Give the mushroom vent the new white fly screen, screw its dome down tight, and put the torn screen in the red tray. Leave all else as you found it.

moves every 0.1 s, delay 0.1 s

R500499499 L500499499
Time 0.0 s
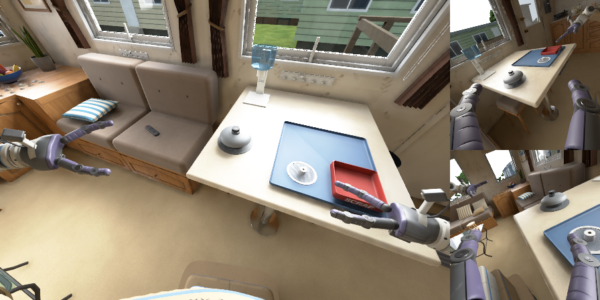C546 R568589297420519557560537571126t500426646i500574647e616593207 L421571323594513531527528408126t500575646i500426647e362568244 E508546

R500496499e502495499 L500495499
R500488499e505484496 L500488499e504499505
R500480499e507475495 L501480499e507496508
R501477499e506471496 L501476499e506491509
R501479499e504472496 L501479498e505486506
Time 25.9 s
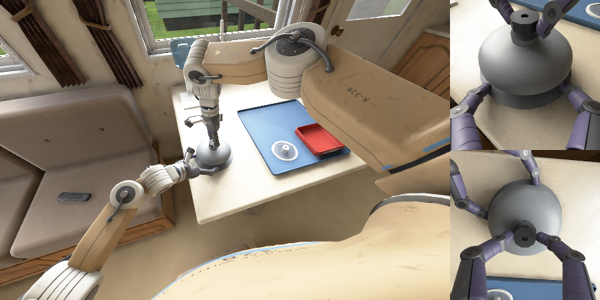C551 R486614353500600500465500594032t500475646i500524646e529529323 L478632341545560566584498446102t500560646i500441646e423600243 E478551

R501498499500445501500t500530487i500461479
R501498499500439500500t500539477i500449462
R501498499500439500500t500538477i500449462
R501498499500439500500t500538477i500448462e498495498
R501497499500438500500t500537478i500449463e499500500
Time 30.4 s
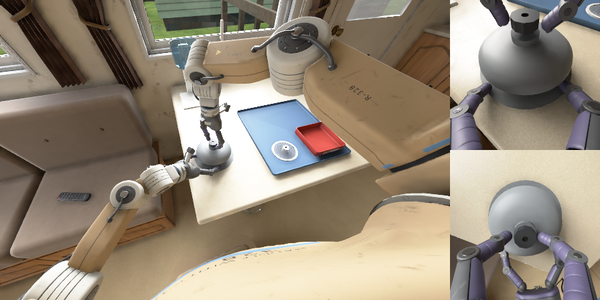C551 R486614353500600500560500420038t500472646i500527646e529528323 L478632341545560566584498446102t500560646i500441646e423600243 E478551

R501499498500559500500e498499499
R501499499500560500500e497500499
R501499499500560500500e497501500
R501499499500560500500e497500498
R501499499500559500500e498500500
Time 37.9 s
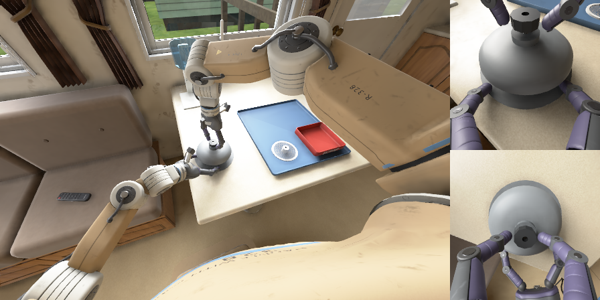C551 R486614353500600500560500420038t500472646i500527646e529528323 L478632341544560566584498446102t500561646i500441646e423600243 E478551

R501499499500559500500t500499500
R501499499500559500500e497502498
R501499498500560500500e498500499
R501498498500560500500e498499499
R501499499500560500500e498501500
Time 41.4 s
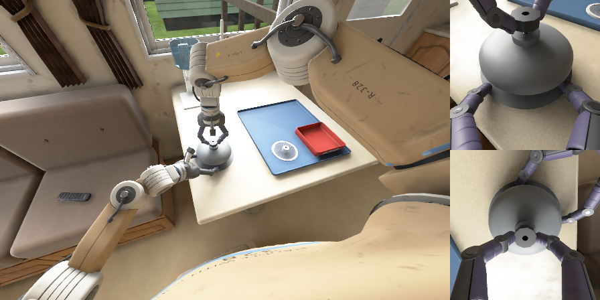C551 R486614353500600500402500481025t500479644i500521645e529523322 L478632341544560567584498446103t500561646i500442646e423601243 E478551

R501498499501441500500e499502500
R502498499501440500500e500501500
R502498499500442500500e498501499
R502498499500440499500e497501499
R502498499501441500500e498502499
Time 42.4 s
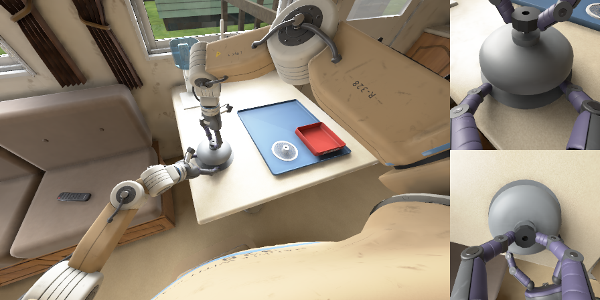C551 R486613353500600500557500418025t500479644i500521645e529522322 L478632341544560567584498446103t500561646i500442646e423601243 E478551

R502498500500442500500e498500499
R502497500500440500500e499502500
R501497500501441500500e500503501
R501498500501440500500e499501500
R501498500500441500500e498499499
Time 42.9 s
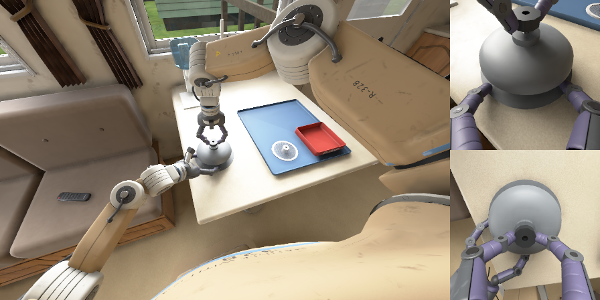C551 R487613352500600500598500519025t500479644i500521645e529522322 L478632341544560567584498446103t500561646i500442646e423600243 E478551

R501497500500441500500 L500505497
R501498499500442500500 L500503497
R501498499500452500500 L500500497
R501497499500464501500 L499497498
R501496499500480501500 L499494498
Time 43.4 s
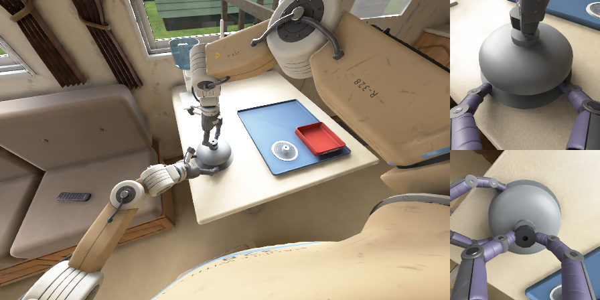C551 R487613352500600500543500590025t500479644i500521645e528519321 L478632340544561566584498446102t500560646i500441646e423600243 E478551

R501496499500492500500 L500493498
R501497499t500535481i500450465 L500494499t500501500i500499500
Rt500530485i500455472
Rt500525490i500462480
Rt500519493i500469486 L501499499
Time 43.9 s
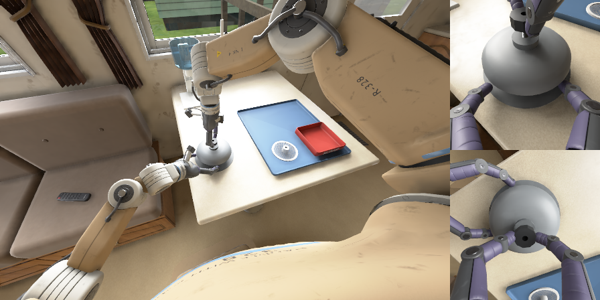C551 R487612352500600500519500598025t500479644i500521645e529517320 L478630340543562566584500446101t500559646i500442647e423600243 E478551

Rt500517494i500472488
Le491495506
Le482490510
Le479487512
R500498499 L500498499t500507500i500493500e482487511
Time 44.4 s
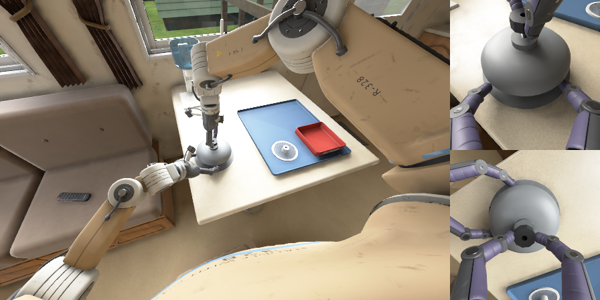C551 R487612352500600500520500598026t500478645i500521645e529517320 L478630340543562566584500446102t500560646i500441647e419598245 E478551

R500494498 Lt500516499i500481498e490492507
R501489498500501500500 L500497499t500525492i500470490
R505485500500505500500 L500497499t500527486i500472487
R511485503500512500500 L500497499i500482489
R522491508500523500500
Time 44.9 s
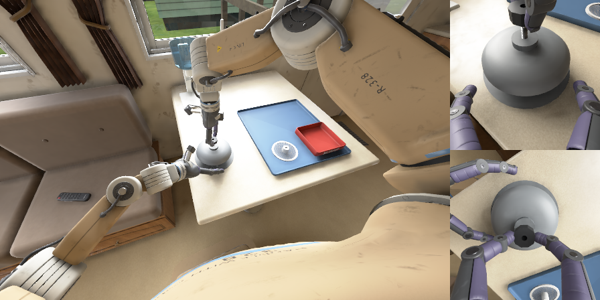C551 R487609353500600500522500597026t500478645i500520645e529515320 L478629340543562566584500446126t500585640i500415640e415595247 E478551

R532500512500534500500
R536506514500543500500e528513516
R535506514500548500500t500521492i500471487e528519516 L501498500499500501500
R534506513500551500500t500525489i500466482 L501498500498500502500
R532505512500551500500t500529486i500461477 L502498501497500502500
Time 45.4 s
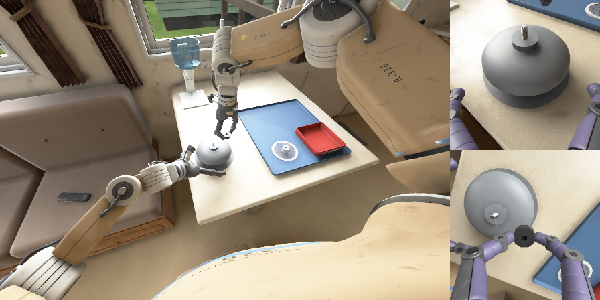C551 R502609359500600500575500566026t500478645i500520645e543517326 L478629340543562566584500446126t500595632i500406634e415595248 E478551

R530505511500551500500t500532483i500456472 L504498504496500502500
R529504511500551499500t500535480i500452467 L505498506496500503500
R530505511500551499500t500538478i500449462 L506498508495500503500
R530505511500551499500 L507498509495500503500
R531507512500551500500 L508497510495500503500
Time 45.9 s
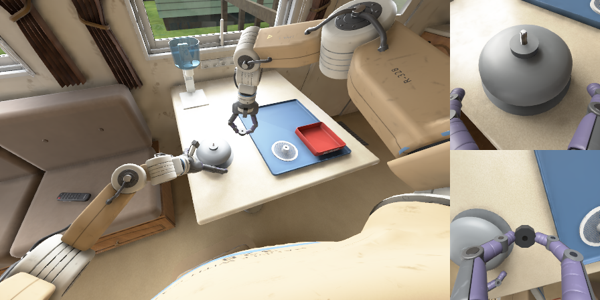C551 R516611365500600500600500490024t500479645i500520645e554524330 L479629342540567562584500446126t500595632i500406634e419592253 E478551

R532510512500551500500 L509497510495500504500
R534519512501549500500 L509497510495500504500
R533526512501544499500 L508497510495500503500
R526531509500530499500 L507498509495500503500
R516529505500514500500 L506498508496500503500
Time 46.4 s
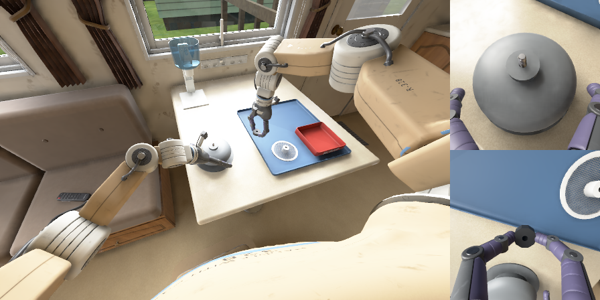C551 R534620373500600500549500413024t500479645i500520645e564533332 L484629348535576555584500446126t500595632i500406634e427584262 E478551

R507520501 L505497506497500502500e512480514
R502511499t500532483i500454470 L504497504498500501500e509482512
R499504498501500500500t500527487i500460477 L502498501499500501500
Rt500521491i500467484 L500499499
Rt500521492
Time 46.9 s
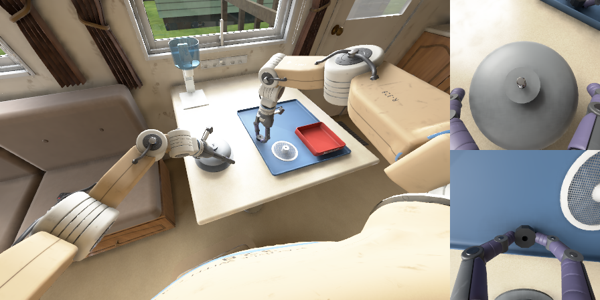C551 R538630375500600500538500407024t500479644i500520645e564539332 L486629352533580551584500445126t500595632i500406634e432576268 E478551

Rt500525489i500462480
Rt500529486i500458475
Rt500533483i500454470
Rt500536479i500450464 L499498498
Rt500538478i500449462
L499498498
R500500498t500537478
hold
Rt500535480i500450465 Lt500498501i500502501
Rt500518493i500472488 L499498499t500488509i500512509
R500500498500499500500t500499500i500499500 L498498499500499500500i500512509
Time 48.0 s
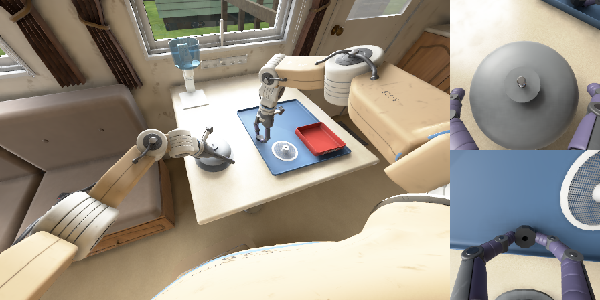C551 R538630375500600500537500407024t500480644i500520645e564539332 L486629352533580551584500445126t500594633i500407634e432576268 E478551

Rt500498500i500502500 L498498499t500489508i500513509
R499500498500500500500t500496500i500504500 L498499498500500500500t500489507i500515507
R499496498t500488501i500512501 Lt500492504i500504502
R500490498t500472501i500527501 L499499498t500485505i500530508
R499482497501498500500i500528500 L499495498t500467508i500559508
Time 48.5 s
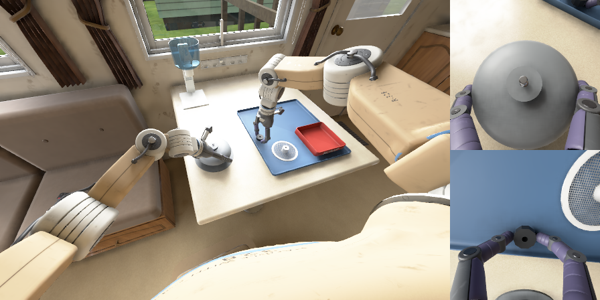C551 R538630375500600500537500407036t500473645i500526646e564539332 L486628352533580551584500446126t500582643i500418642e432577268 E478551

R498475496502496501500t500484500i500518500 L499488498t500453507i500580500
R491470492504488502500e514478499 L500483499
R482470485507478504500 L500482499t500453507
R473474479511467505500 L500480497e500490505
R468478477514461505500 L499476496
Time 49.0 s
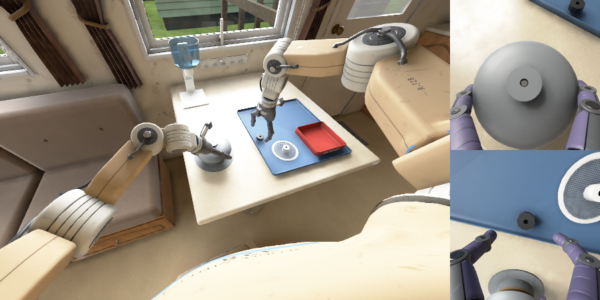C551 R534618372496600506553507415086t500449646i500551647e572530331 L486623351532580551584500446126t500579643i500422643e432575269 E478551

R466484476517457504500 L498478490504500498500
R467489476518457503500 L497486479508500495500
R467491476520457501500 L495493466512500491500
R468494477522459498500 L494498456515500489500
R467497477524459496500 L494503449513501491500
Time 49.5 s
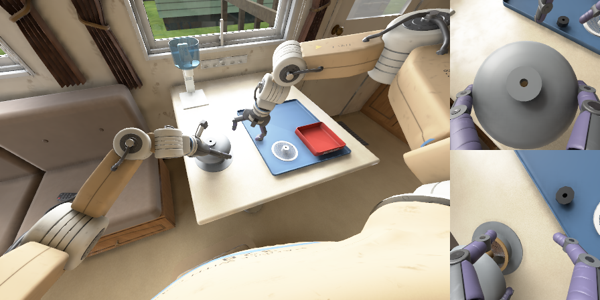C551 R517611362479594527594527478086t500449646i500551647e580525328 L485615344537572558584500446126t500579643i500421643e424584262 E478551

R466500476525460495500 L495507446e472530453
R465503475525464494500 L496511451e480519462
R462507474524467493500 L496516454e483516463
R466507477519476494500 L496516463500500500500e486513468
R474506482513485496500 L497513473e489508476
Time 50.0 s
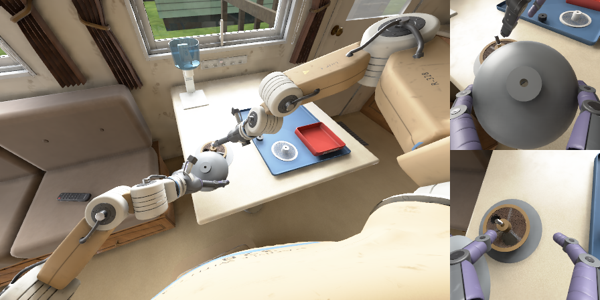C551 R501612352464582544588514546086t500449646i500551647e572528331 L483619322543562566584500446126t500579643i500421643e411600239 E478551

R484503489507492498500 L499508484
R493500495 L500503493
hold
hold
hold
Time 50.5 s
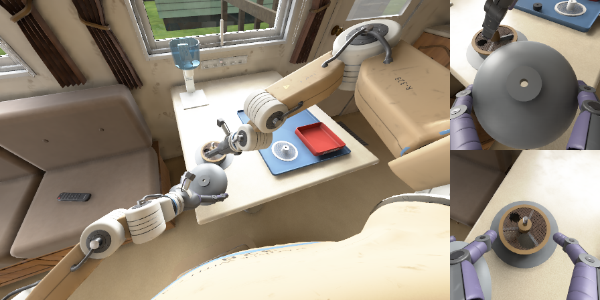C551 R492614346459577549577500564086t500449646i500551647e563530332 L482624312543562566584500446126t500579643i500421643e408602232 E478551

hold
hold
R499498499
L500499500
hold
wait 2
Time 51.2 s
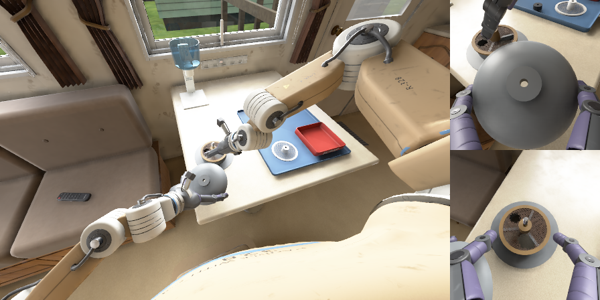C551 R491614346459577549577500564086t500449646i500551647e563530332 L482624313543562566584500446126t500579643i500421643e409602232 E478551

R498503502t500510500i500493500
R496507505t500515500i500488500
R494512507i500488500
R492514508t500505500i500488500
R493513508t500509500i500488500
R494511506t500511500i500488500
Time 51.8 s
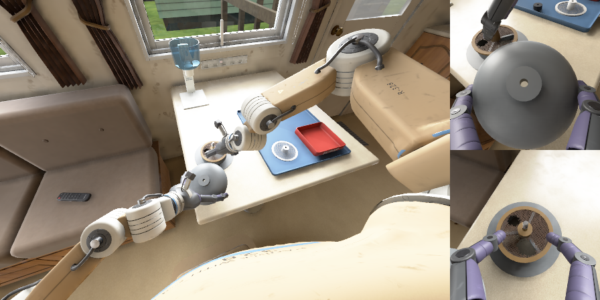C551 R489619349459577549577500564060t500463646i500539647e562534332 L482624313543562566584500446126t500579643i500421643e409602232 E478551

R496507504t500512500i500488500
R497503502t500512500i500488500
Rt500511500i500488500
Rt500510497i500485495
Rt500504500i500496500
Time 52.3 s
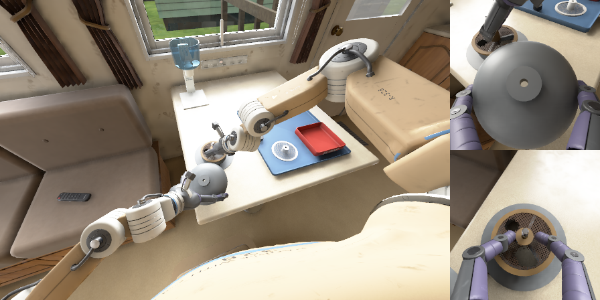C551 R487623352459577549577500564025t500480646i500521647e561537332 L482624313543562566584500446126t500579643i500421643e409602232 E478551

Rt500512496i500483494
Rt500526487i500464480
R500490499t500538475i500449460
R501482499t500535478i500453465
R500477499t500532481i500453468
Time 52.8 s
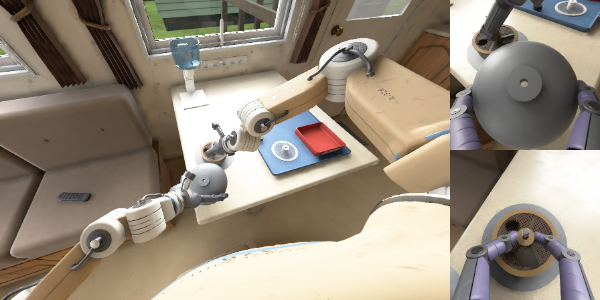C551 R487622352459577549577500564017t500484645i500517646e561536332 L482624313543562566584500446126t500579643i500421643e409602232 E478551

R500477499i500454469
R500476499t500531482
R501477499
R505478499
R512479501501501500500
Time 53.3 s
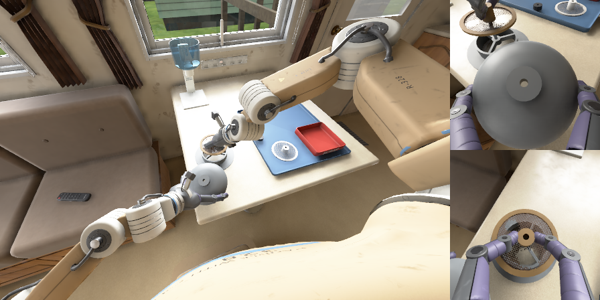C551 R487611352459577549577500564017t500484645i500518646e562529332 L482624313543562566584500446126t500579643i500421643e409602232 E478551

R526486504500503500500
R540494506500506500500e533493496
R553498508500510500500 L501499499
R561499509500513500500
R564499510500515499500
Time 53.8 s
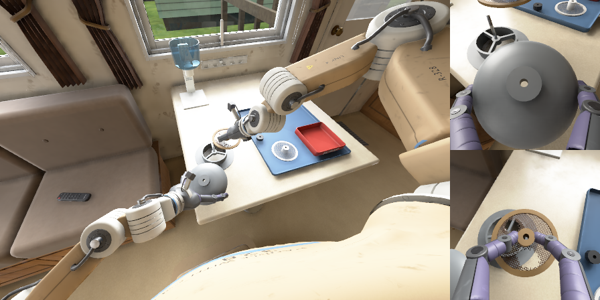C551 R500605354461576552580500559017t500484645i500518646e576524330 L482624313543562566584500446126t500579643i500421643e409602232 E478551

R565499511500517499500
R563498511500519500500
R564499510500521500500e535501483
R563499510500521499500e531504483
R562499511500521499500e532510480
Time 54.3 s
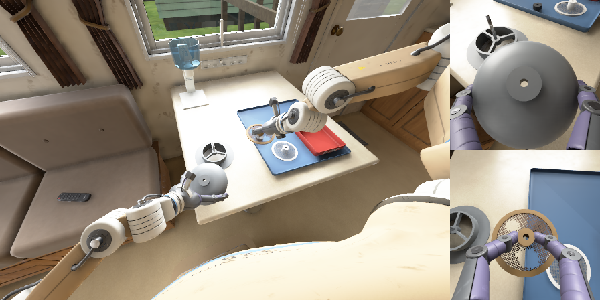C551 R536605361480577561595501530017t500484645i500518646e599526322 L482624313543562566584500446126t500579643i500421643e408602232 E478551

R563499511500522499500
R564498511501522499500
R564499511501521499500
R564502511500520499500
R562507510500518499500
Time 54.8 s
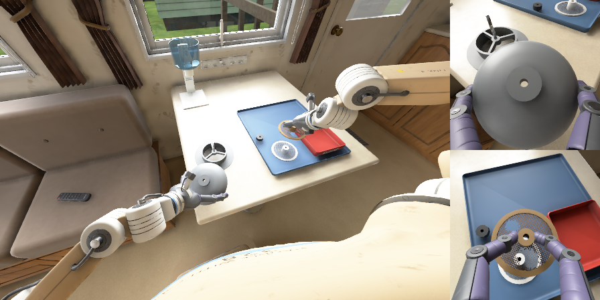C551 R570606367504577564600501493017t500484645i500518646e615531309 L482624313543562566584500446126t500579643i500421643e408602232 E478551

R562512510500516499500
R556517509501513499500
R548520508501510500500
R536519506501507500500
R525515504501504499500
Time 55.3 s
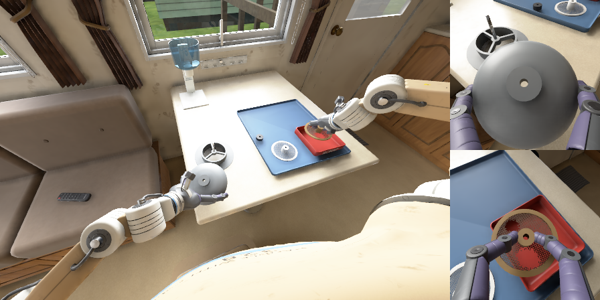C551 R600614372521577561595500467017t500484645i500518646e625538297 L482624313543562566584500446126t500579643i500421643e408602232 E478551

R511507501t500530483
R503501499500500500500
hold
hold
hold
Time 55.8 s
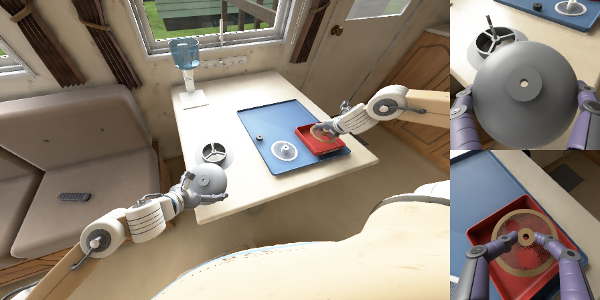C551 R607618374523577560593500464017t500484645i500518646e626539295 L482624313543562566584500446126t500579643i500421643e408602232 E478551

hold
R498498499
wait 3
R496506499
R494514499
R495518499
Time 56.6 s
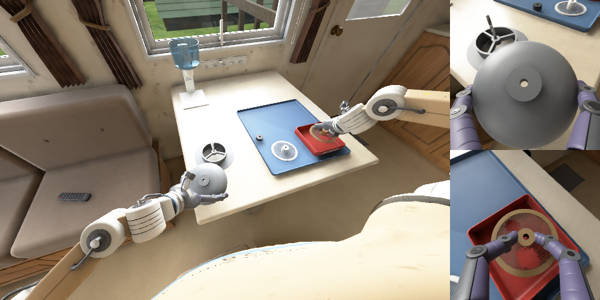C551 R606619374523577560593500464017t500484645i500518646e625539296 L482624313543562566584500446126t500579643i500421643e408602232 E478551

R497517498
R499513498
R499508499
R499503499
hold
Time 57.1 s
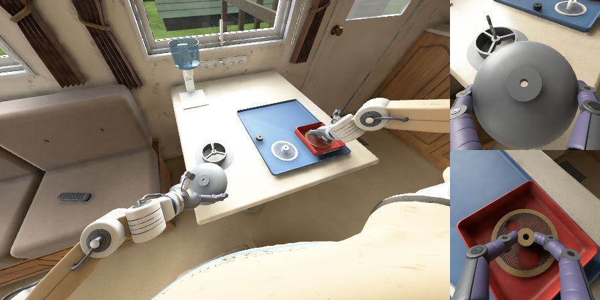C551 R604628374523577560593500464017t500484645i500518646e623540300 L482624313543562566584500446126t500579643i500421643e408602232 E478551

hold
R500498499t500516493i500474488
Rt500499500i500499500
Rt500498500i500502500
R499497498t500497500i500504500
R499493497t500490500i500510500
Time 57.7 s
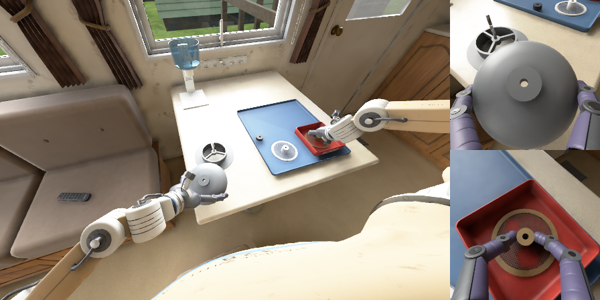C551 R604628374523577560593500464022t500481645i500520646e623540300 L482624313543562566584500446126t500579643i500421643e408602232 E478551

R498486495t500475500i500524500
R494478490500498500500t500470501i500530500
R487473486500496500500i500523500
R474478480499490500500i500512500
R461487477497485500500
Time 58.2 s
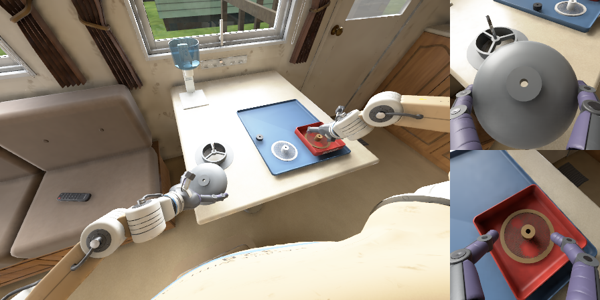C551 R602621370521577561594500467079t500452646i500547647e626540296 L482624313543562566584500446126t500579643i500421643e408602232 E478551

R450495474496478500500
R445500472496475501500
R444502472496475501500
R446502473496478500500
R457501479497485500500
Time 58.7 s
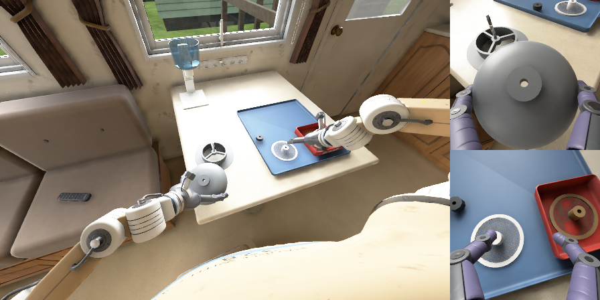C551 R574619356496581559600500507086t500449646i500551647e626540296 L482624313543562566584500446126t500579643i500421643e408602232 E478551

R471501485498491501500
R485500491
hold
R499498499
hold
Rt500508500i500495500
